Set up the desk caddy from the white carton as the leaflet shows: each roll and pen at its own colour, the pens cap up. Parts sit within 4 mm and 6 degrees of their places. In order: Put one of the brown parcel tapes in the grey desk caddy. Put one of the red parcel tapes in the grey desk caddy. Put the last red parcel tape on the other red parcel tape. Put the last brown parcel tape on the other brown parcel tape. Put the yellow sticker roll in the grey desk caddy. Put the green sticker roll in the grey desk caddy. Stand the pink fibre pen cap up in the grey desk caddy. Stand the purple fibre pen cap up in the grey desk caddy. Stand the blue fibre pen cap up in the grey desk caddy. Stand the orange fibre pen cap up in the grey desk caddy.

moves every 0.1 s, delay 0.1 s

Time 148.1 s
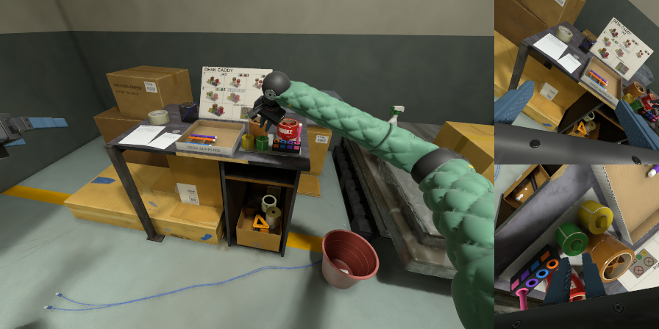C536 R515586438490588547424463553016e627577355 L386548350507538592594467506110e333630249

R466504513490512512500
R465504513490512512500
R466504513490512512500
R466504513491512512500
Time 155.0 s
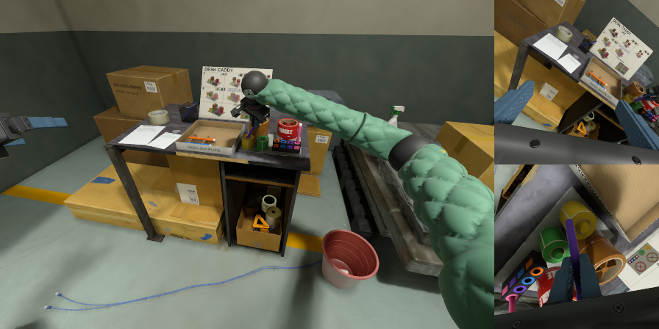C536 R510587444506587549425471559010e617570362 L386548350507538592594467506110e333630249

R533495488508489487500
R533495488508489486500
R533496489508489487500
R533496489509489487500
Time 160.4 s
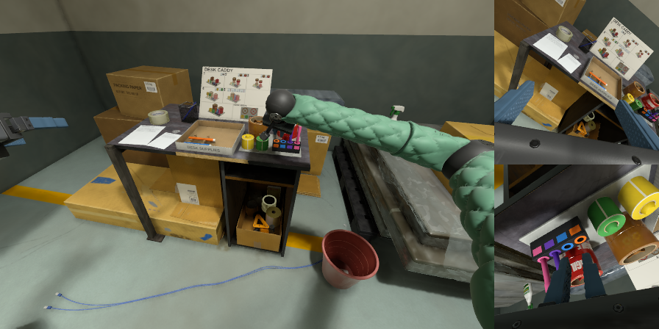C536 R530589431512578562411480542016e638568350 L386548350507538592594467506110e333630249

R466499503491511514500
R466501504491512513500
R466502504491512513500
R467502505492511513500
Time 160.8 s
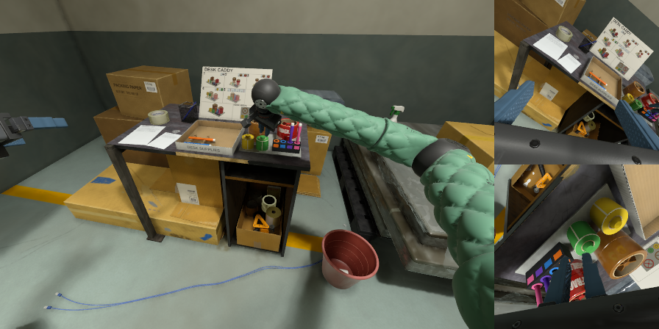C536 R516589432506587550424471559016e626571357 L386548350507538592594467506110e333630249

R467502505492511514500
R467501505492511514500
R466502505491511514500
R466502506491511513500
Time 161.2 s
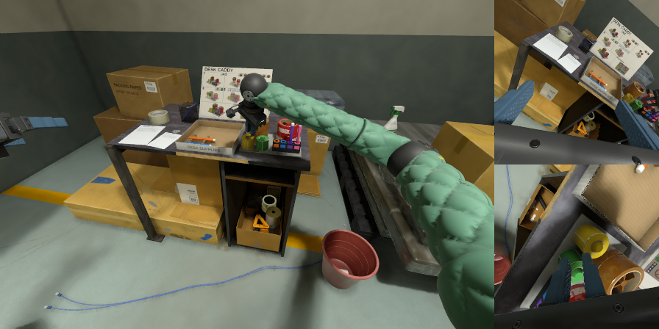C536 R502591435496592538441467574016e614576362 L386548350507538592594467506110e333630249

R465503506491511514500
R466503507492511514500
R466504507492512514500
R466502507492512513500
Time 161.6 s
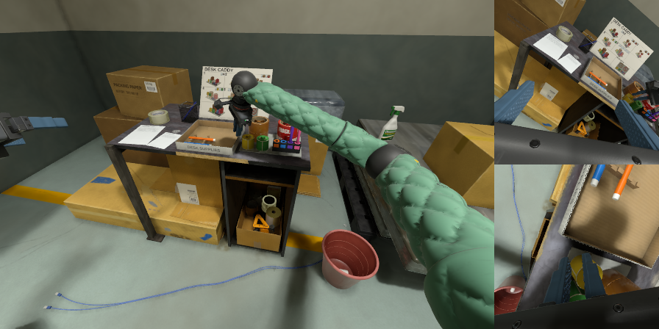C536 R487593437483595527460468586016e602581366 L386548350507538592594467506110e333630249

R465503506491511514500
R467503507491511514500
R467504507492511514500
R467503507492511513500
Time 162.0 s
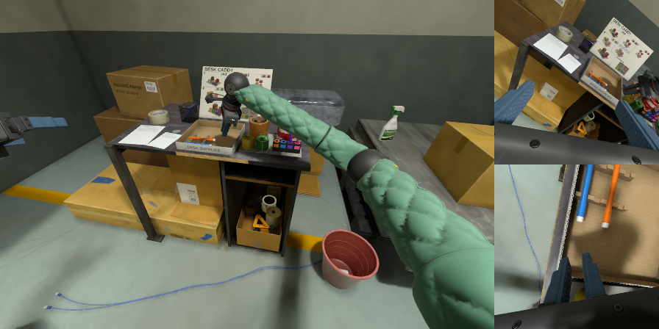C536 R473594440469593519481474595016e591586367 L386548350507538592594467506110e333630249

R466505507491511514500
R467505508492512514500e467520500
R467505508492512513500
R467506508492511513500
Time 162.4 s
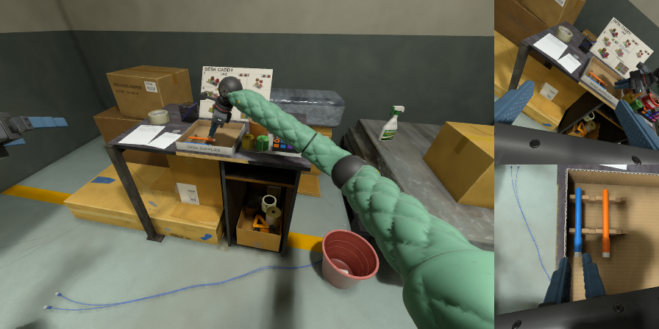C536 R459597444455588514500485599016e580593368 L386548350507538592594467506110e333630249

R467506509492511514500
R471510508493509512500
R477511506496506507500
R486509504499503504500
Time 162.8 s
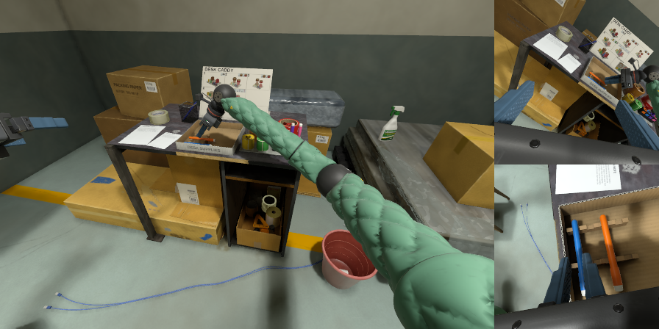C536 R446601447442580511516498599016e570599366 L386548350507538592594467506110e333630249

R494504501500501502500
R500500500
hold
hold
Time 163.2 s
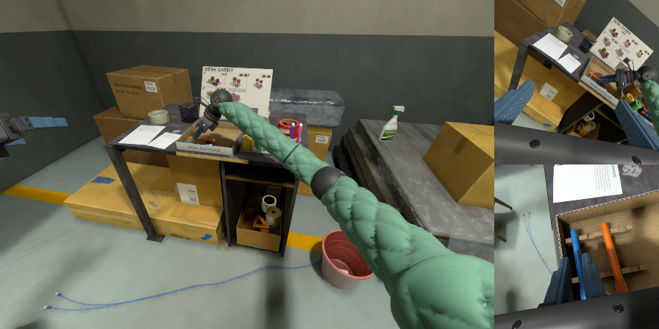C536 R442603449439579512519500598016e567601366 L386548350507538592594467506110e333630249

hold
R502505499
R502512499
R502516499
R501514499
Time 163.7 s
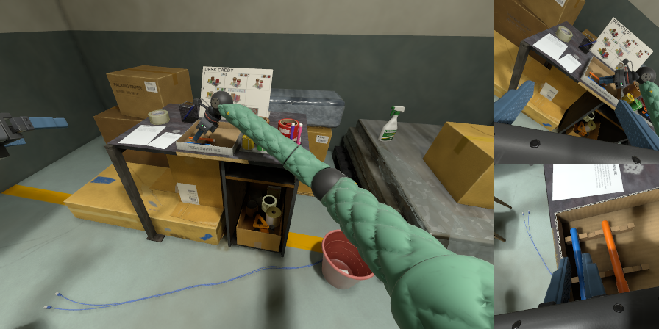C536 R442606449439579512519500598016e568602365 L386548350507538592594467506110e333630249

R501511499
R501509499
hold
R501501499
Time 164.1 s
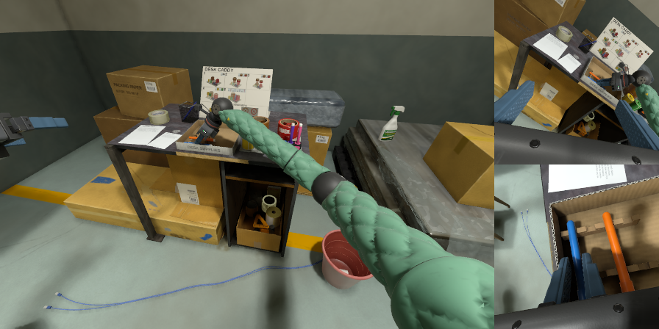C536 R442612448439579512519500598016e568605364 L386548350507538592594467506110e333630249

hold
R501498499500501499483
hold
R501498499500500500500
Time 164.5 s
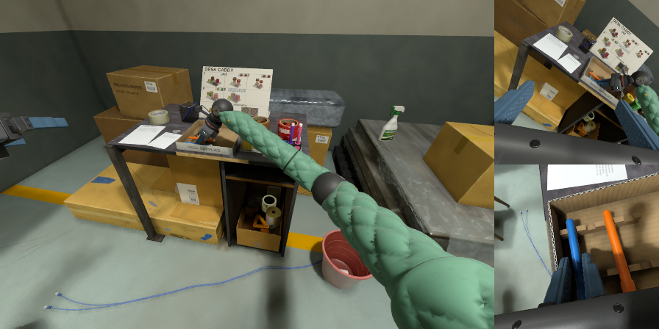C536 R442612448440579512520500598016e568605364 L386548350507538592594467506110e333630249

R501499499
hold
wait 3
R501486500501500500500
R502473499501499499500
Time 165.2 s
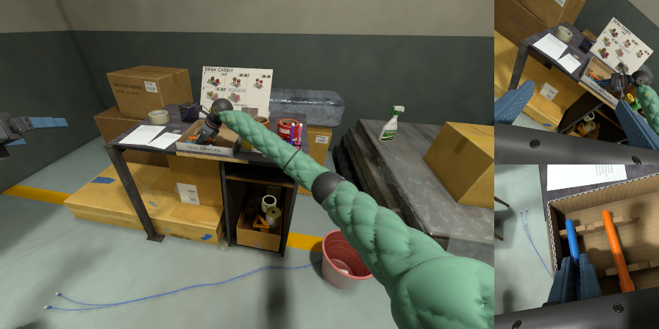C536 R442612449440579512520500598010e568605364 L386548350507538592594467506110e333630249

R509465497504495495500e497481507
R518470494508491491500
R526477493510488488500
R530484492510487487500
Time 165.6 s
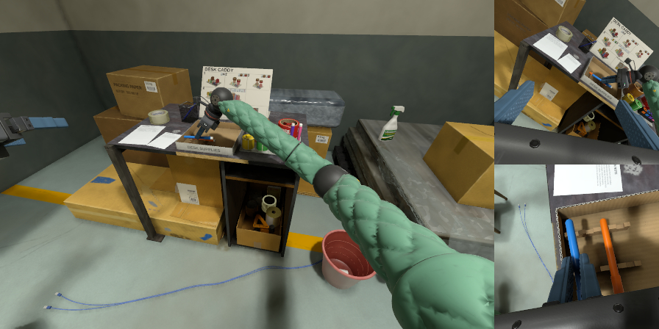C536 R445602448444582513513493599010e570599367 L386548350507538592594467506110e333630249

R533489492509487487500
R532491492509488487500
R533491493510488487500
R532492493510488487500
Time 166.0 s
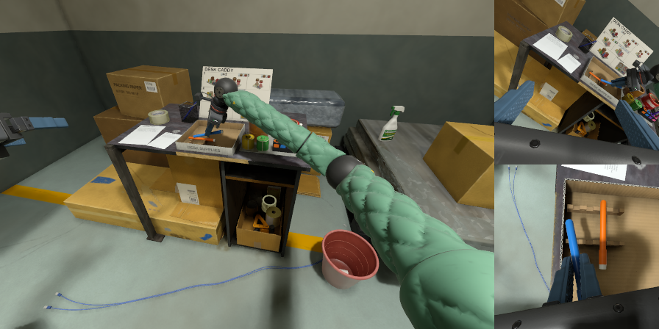C536 R458597445457589516493479597010e579591368 L386548350507538592594467506110e333630249

R533491493510487487500
R532492492509487487500
R532492492509488488500e519491498
R532493493510488488500
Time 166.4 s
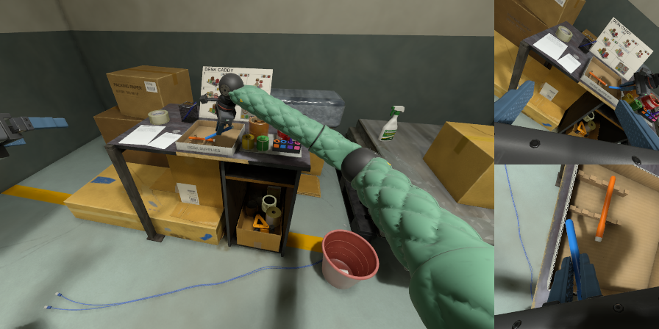C536 R470594442470593523471468590010e589584368 L386548350507538592594467506110e333630249

R533494494510488487500
R533493493510488487500
R532492493510487487500
R533493493510487487500
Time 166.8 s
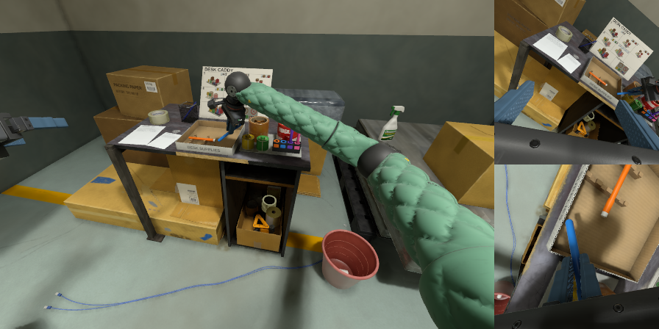C536 R483592440482593532451463579010e600579367 L386548350507538592594467506110e333630249

R532493494509488487500
R533493494510488487500
R533493494510488488500
R533494494510488488500
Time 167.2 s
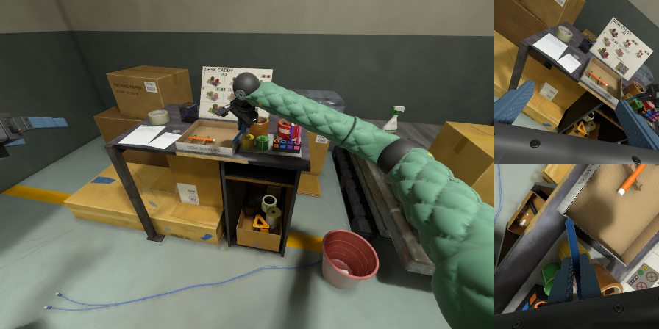C536 R496590438492590543431464563010e611574364 L386548350507538592594467506110e333630249

R532494494509488488500
R531494494509488487500
R531494495510488487500
R532493495510488487500
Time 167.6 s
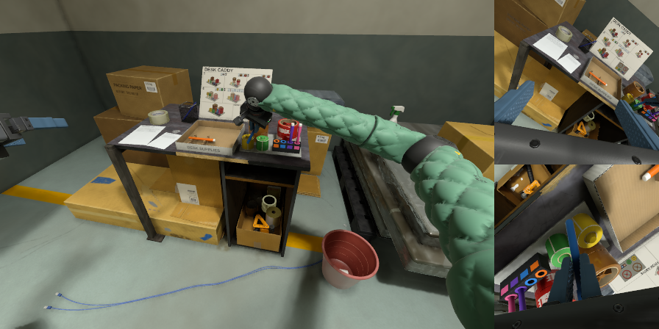C536 R509588436499584555416470544010e623569359 L386548350507538592594467506110e333630249

R532494495510488488500
R532494495510487488500
R531495495510488488500
R532494496510488487500
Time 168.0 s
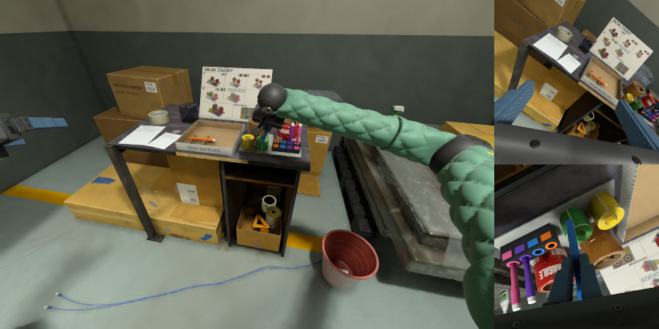C536 R521586434502575566405481525010e636565352 L386548350507538592594467506110e333630249

R532496496510488487500
R531497497509489489500
R528500500507492492500
R523502503504495495500
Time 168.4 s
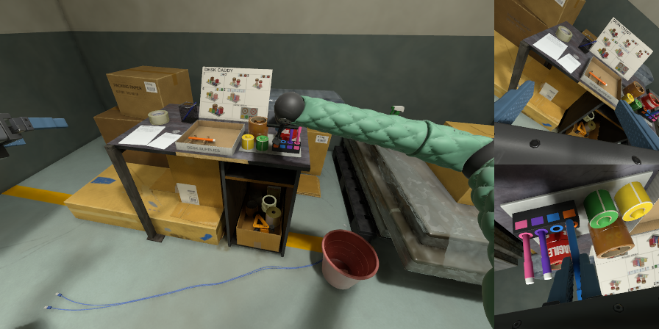C536 R534584433502564576400496507010e648563343 L386548350507538592594467506110e333631249

R513502503
R505500501501499499500
hold
hold
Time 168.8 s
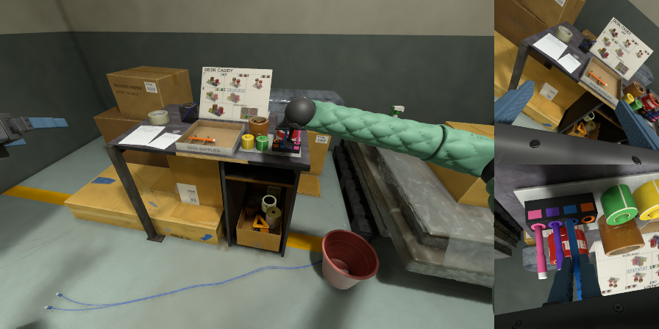C536 R539585434502561579400500502010e653563338 L386548350507538592594467506110e333631249

R501499508
R501501517
R501502518
R501502513
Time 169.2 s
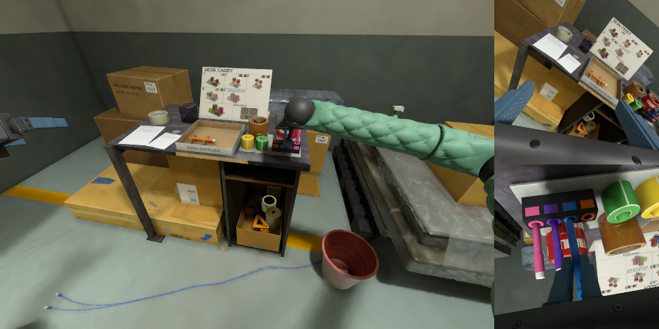C536 R539586438502561579400500502010e652563339 L386548350507538592594467506110e333631249

R501501508
R501502505
R500504503
R500506501
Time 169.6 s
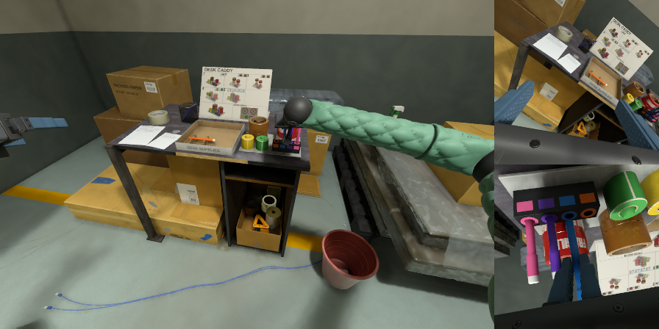C536 R540587442502561579400500502010e650564340 L386548350507538592594467506110e333630249

R500509500
R501513499
R501519499
R501523499
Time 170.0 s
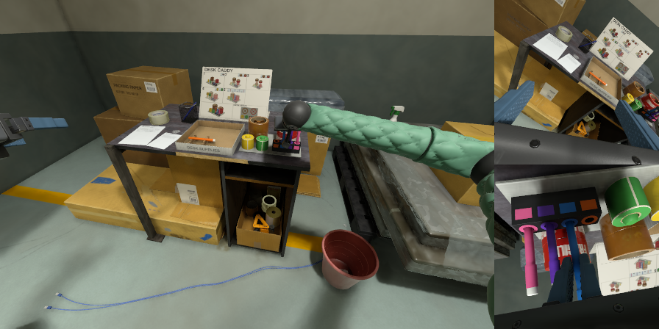C536 R540591443502561579400500502010e650566340 L386548350507538592594467506110e333630249

R500520499
R500515499
R500507499
hold
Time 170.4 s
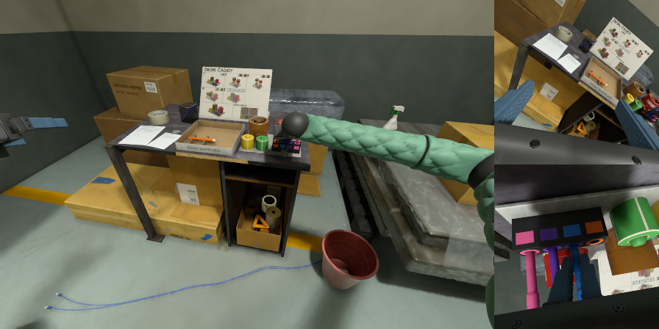C536 R540600442502561579400500502010e650569340 L386548350507538592594467506110e333630249

hold
R501498500500500500510
R501499500500500500506
hold
hold
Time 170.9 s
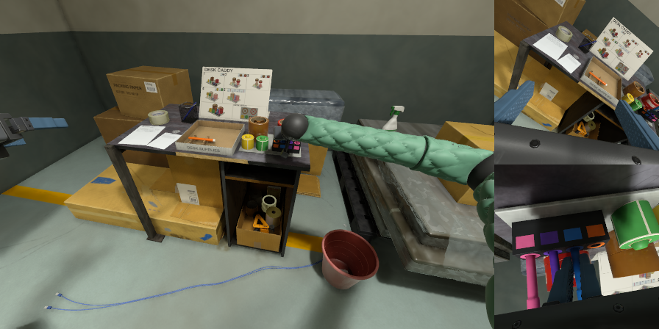C536 R540601443502561579400500502016e650570340 L386548350507538592594467506110e333630249

R500494493
R500486483500500501500
R495480479498502503500
R486480482494507508500
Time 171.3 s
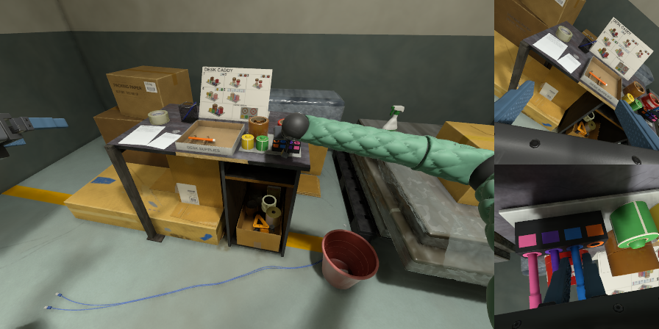C536 R540599440501561579400500502016e651569339 L386548350507538592594467506110e333630249

R477485491491511511500
R472492499490512512500
R470497504490512512500
R471499506490512513500
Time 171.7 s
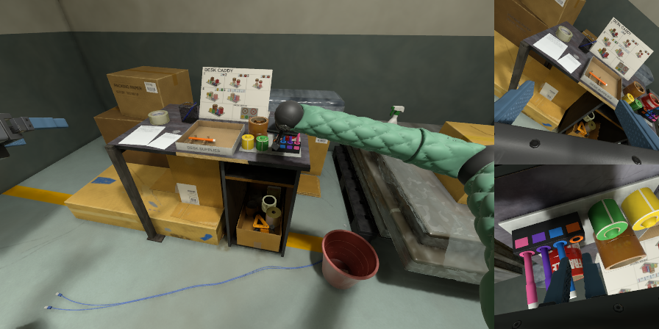C536 R531593436502570572402487515016e645568345 L386548350507538592594467506110e333631249

R471499506490513513500
R471500507490513513500
R471500507490512512500
R470500507490512513500
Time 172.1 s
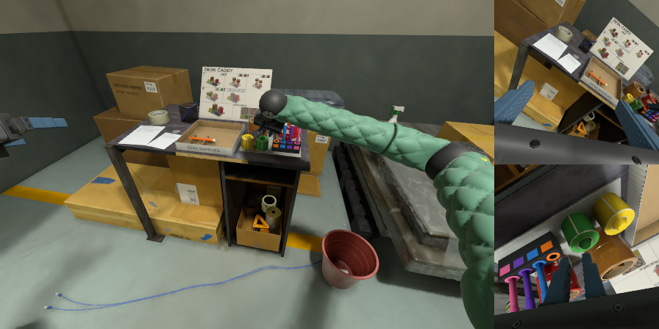C536 R519593439501580561410474535016e632571353 L386548350507538592594467506110e333630249

R470500507490512513500
R471501508490512512500
R471501508490512512500
R470501508491512513500
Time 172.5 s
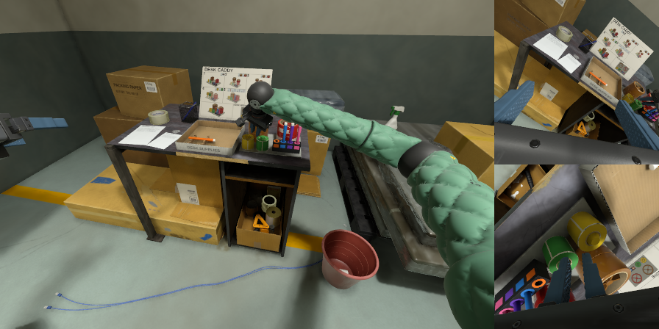C536 R507594442495587548423466554016e619574360 L386548350507538592594467506110e333630249

R471502507491512513500
R471501508490512513500
R470501508490512513500
R469501509490512513500
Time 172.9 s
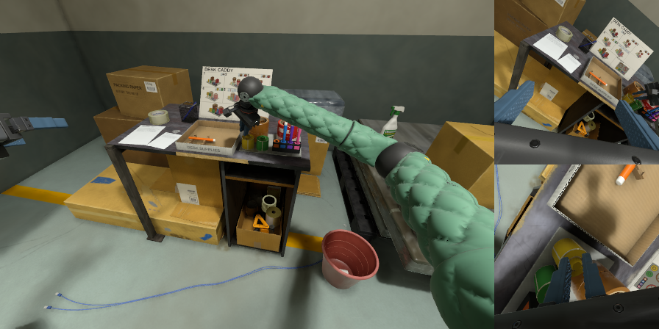C536 R494595445487592537440463571016e607578364 L386548350507538592594467506110e333630249

R470502508490512512500
R470502508490513513500
R470502509491513513500
R470501509491512513500
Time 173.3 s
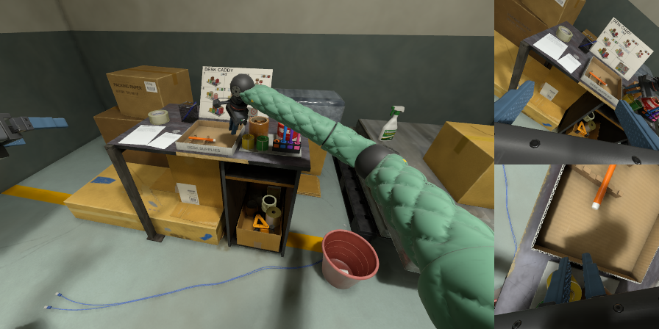C536 R482597449476593526461466585016e596582367 L386548350507538592594467506110e333630249

R470501509491512513500
R469502509490513513500
R470503509490513513500
R470502509491512513500
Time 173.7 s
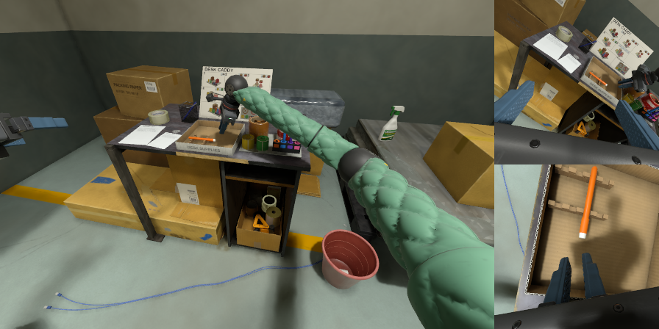C536 R469598453463591519483474595016e584586369 L386548350507538592594467506110e333630249

R470503510491512513500
R469503510490512513500
R470504510490512513500e466514499
R471504510491512512500e467515497
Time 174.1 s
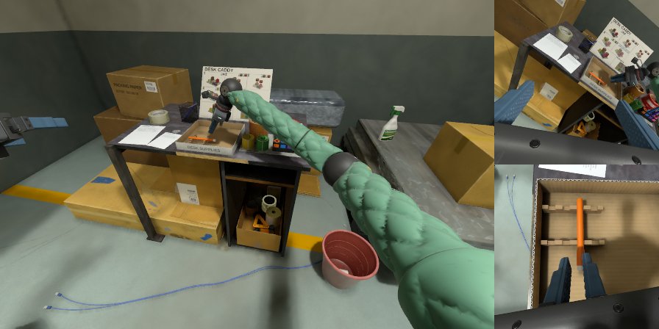C536 R456600457450586513503487599016e573590369 L386548350507538592594467506110e333630249

R474507509493510510500
R478510507495507507500
R486508505498504504500
R493503502499502502500
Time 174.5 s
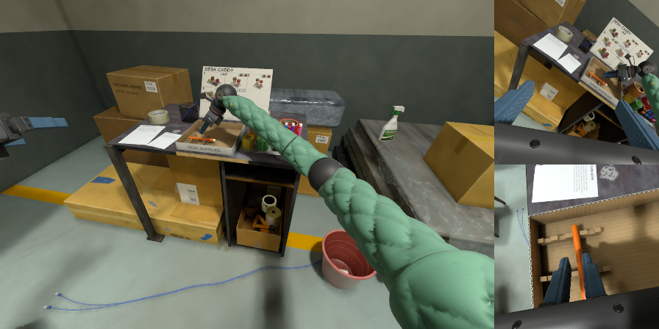C536 R445603461441580511518499598016e564595368 L386548350507538592594467506110e333630249

hold
hold
hold
hold
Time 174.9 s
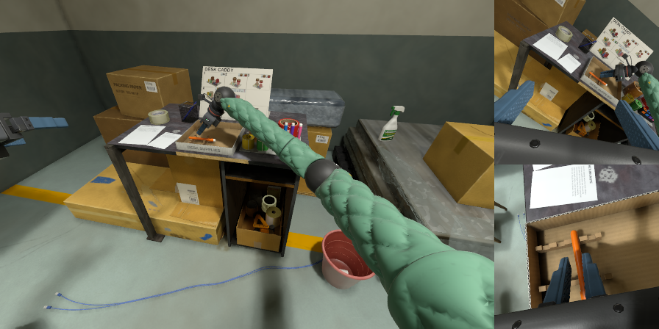C536 R443605462440579512519500598016e562595368 L386548350507538592594467506110e333630249

R501506499
R501513499
R501517499
R501514499
R501512499
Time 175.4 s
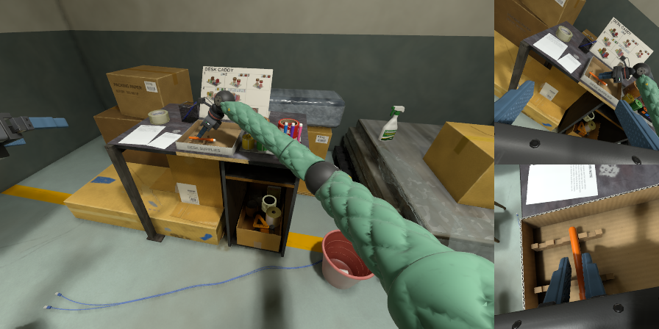C536 R443609462440579512519500598016e562597367 L386548350507538592594467506110e333630249

R501508499
R501504499501500500500
hold
hold
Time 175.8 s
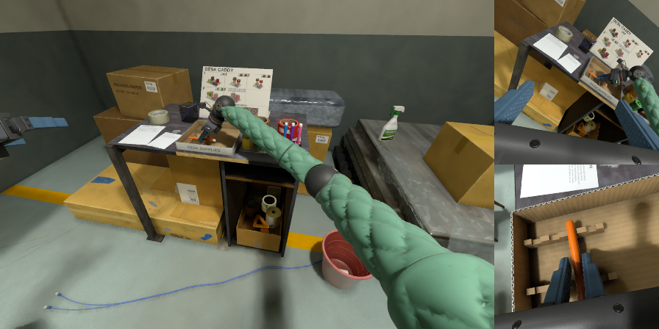C536 R443614462440579512519500598016e562600367 L386548350507538592594467506110e333630249

R502498499500500500483
hold
hold
hold
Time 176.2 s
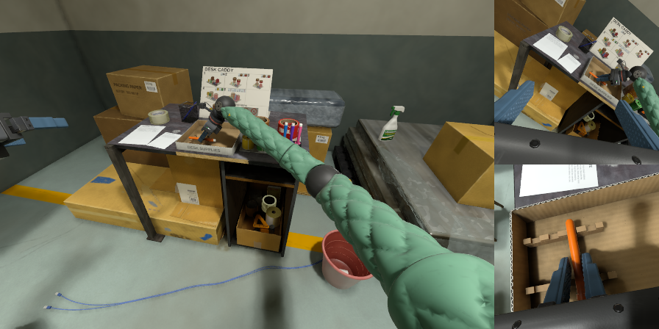C536 R444614462440579512519500598016e563600367 L386548350507538592594467506110e333630249

hold
hold
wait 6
R502485499501499500500
R504472498502498498500
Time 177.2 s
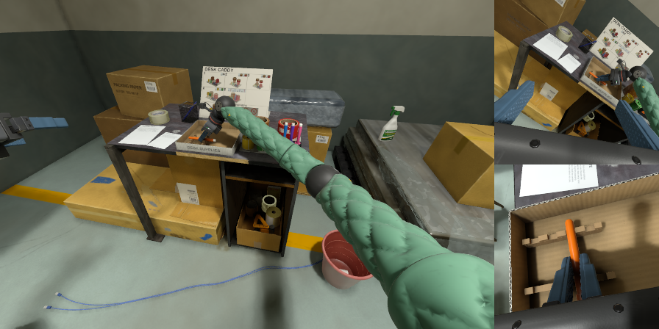C536 R444614462440579512519500598010e563600367 L386548350507538592594467506110e333630249

R513469495504494493500
R522477490507491489500
R528483489509488487500
R530486488509488486500
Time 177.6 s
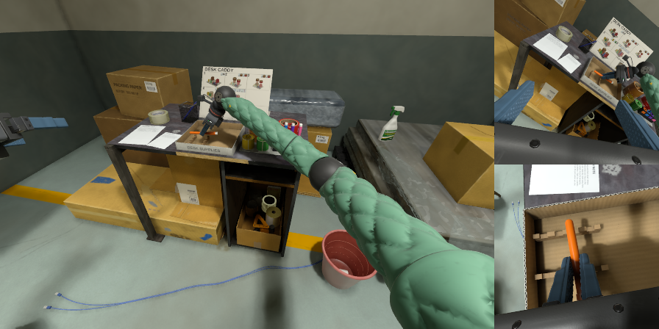C536 R448604460446583513512493599010e566593369 L386548350507538592594467506110e333630249

R529489488509488485500
R530490489509488486500e514488502
R530491489509488486500
R531491489509488486500
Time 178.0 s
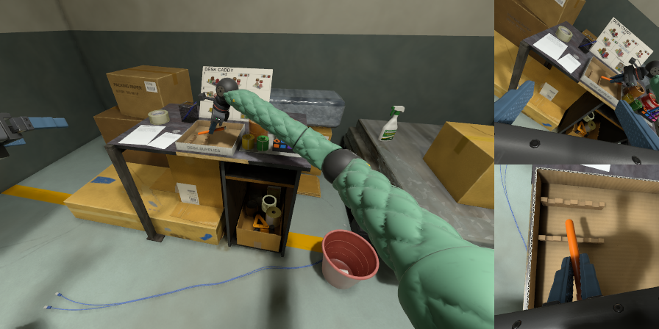C536 R459600456460590517492479597010e575587370 L386548350507538592594467506110e333630249

R530490489509488486500
R530491489508488486500
R531491489509488485500
R530492489509489486500
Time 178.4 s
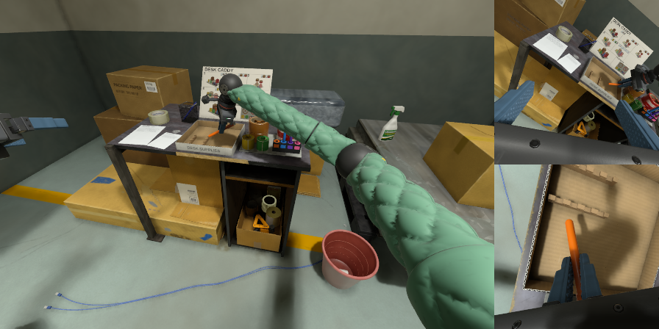C536 R472597452475594523471470591010e585581370 L386548350507538592594467506110e333630249

R531492490509489486500
R531491490509488486500
R531492490509488486500
R531492490509488486500
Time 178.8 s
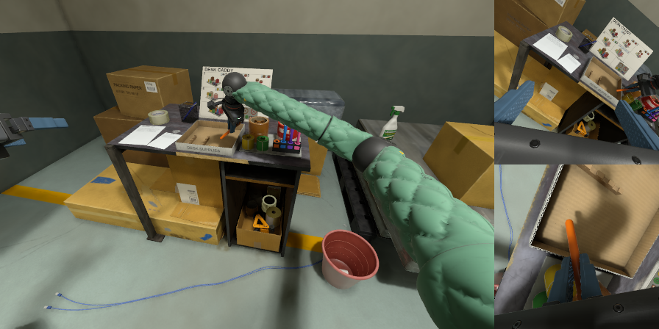C536 R484594448490594533450466580010e595575369 L386548350507538592594467506110e333630249

R531491490509488486500
R530492490509488486500
R531492490509489486500e522493493
R529492491509489487500
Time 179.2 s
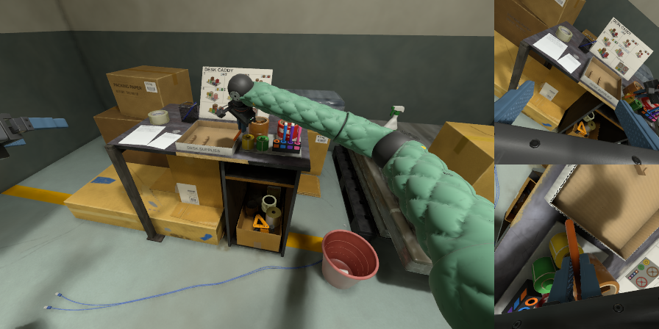C536 R496592444501589545431468565010e607569366 L386548350507538592594467506110e333630249

R529493491509489486500
R530492491509488486500
R530493491509488486500
R530493492509489486500
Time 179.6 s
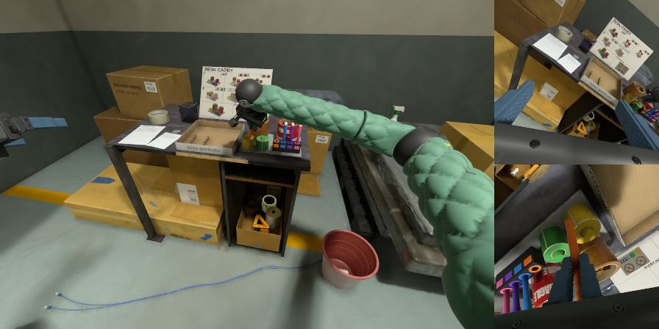C536 R508589441510581557416476549010e618565362 L386548350507538592594467506110e333630249

R530493492509489486500
R530493493509489487500
R531494493509489487500
R529495494508489487500
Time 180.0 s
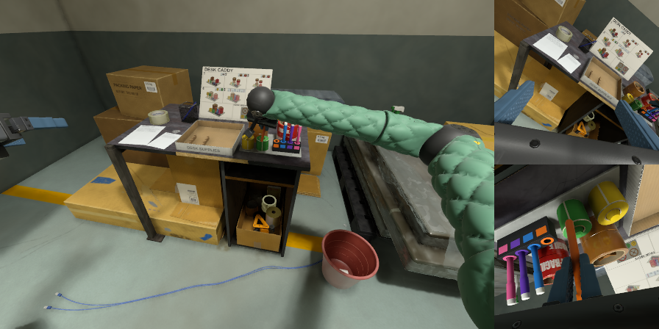C536 R520586438514571569406488532010e630561356 L386548350507538592594467506110e333630249

R526498497506492490500
R522501500504495494500
R513502501
R506500500
